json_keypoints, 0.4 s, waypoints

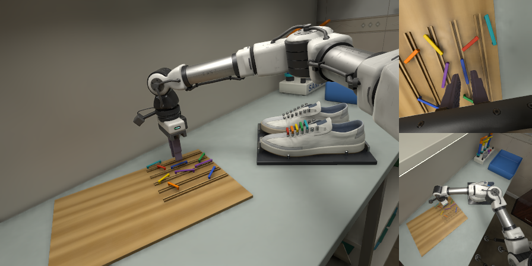R 834 -71 854, 0 0 -100, 96 -29 0, 19. Base. Camera 261 297 1212, 71 -58 -40, -67 -72 -14
{"arm": {"points": [833.5, -71.5, 974.2, 815.3, -65.3, 854.1, 852.9, -76.6, 854.3]}, "base": [0.0, 0.0, 0.000]}

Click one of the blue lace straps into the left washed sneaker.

{"arm": {"points": [832.5, -72.4, 950.3, 814.2, -66.0, 830.3, 851.7, -77.7, 830.4]}, "base": [-0.1, -0.1, 0.000]}
